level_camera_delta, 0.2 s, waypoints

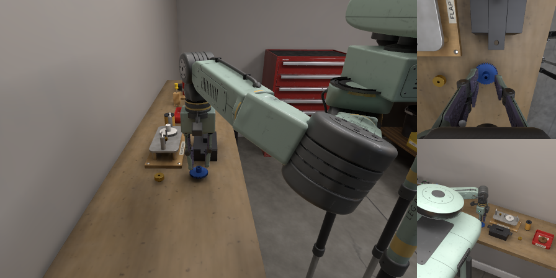R -24 351 556, 0 100 0, 100 0 0, 30. Base. Camera 406, 0 46 89, 100 -1 0

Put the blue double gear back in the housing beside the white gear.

R499513500500500500500 B500500500
